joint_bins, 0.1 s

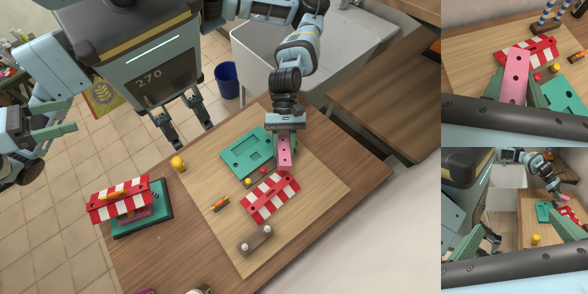R joints 44 58 25 130 -38 90 -39, 267 -258 351, -5 92 -38, 96 14 22, 110. L joints 89 56 -77 118 -130 47 36, 552 169 101, 63 -44 -64, -57 -82 0, 35. Torso joints 452. Base. Camera 710 -67 682, -44 14 -89, 53 84 -13

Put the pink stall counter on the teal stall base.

128 128 128 128 128 128 128 255 130 130 126 129 143 123 109 69 128 128 128 128
